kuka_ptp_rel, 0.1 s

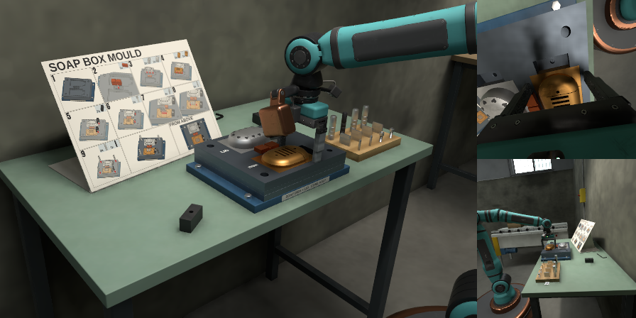R joints -13 -12 118 0 73 -72, 510 101 897, 1 1 -100, -100 10 0, 102. Camera -72 929 1332, 62 -66 -42, -72 -69 3

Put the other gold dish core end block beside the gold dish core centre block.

PTP_REL {A1 0.02, A2 0.00, A3 -0.16, A4 0.00, A5 0.17, A6 -0.02}
GRIP(101.8)
